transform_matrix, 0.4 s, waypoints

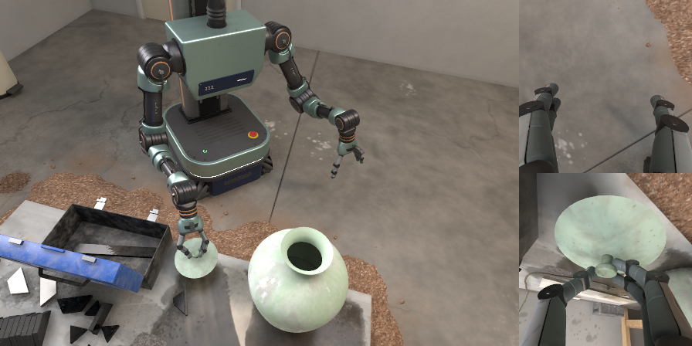R 521 -328 161, 52 -14 -85, 15 99 -7, 19, tips 0 -20 145, 12 17 147, -12 15 146. L 498 379 248, 22 14 -96, 5 -99 -14, 126, tips 0 75 145, 12 -74 147, -12 -74 147. Camera 1087 -469 1226, -55 38 -74, 50 86 6
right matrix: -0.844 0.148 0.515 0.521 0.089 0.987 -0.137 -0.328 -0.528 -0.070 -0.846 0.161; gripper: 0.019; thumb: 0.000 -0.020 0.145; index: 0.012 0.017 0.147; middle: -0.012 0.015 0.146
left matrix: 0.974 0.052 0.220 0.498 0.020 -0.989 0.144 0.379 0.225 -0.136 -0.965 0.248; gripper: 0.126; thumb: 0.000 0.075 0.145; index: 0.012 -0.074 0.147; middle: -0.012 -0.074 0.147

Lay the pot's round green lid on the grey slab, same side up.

right matrix: -0.844 0.148 0.515 0.511 0.089 0.987 -0.138 -0.332 -0.528 -0.071 -0.846 0.108; gripper: 0.004; thumb: 0.000 -0.010 0.142; index: 0.012 0.009 0.144; middle: -0.012 0.008 0.144
left matrix: 0.974 0.052 0.220 0.498 0.020 -0.989 0.145 0.379 0.225 -0.136 -0.965 0.248
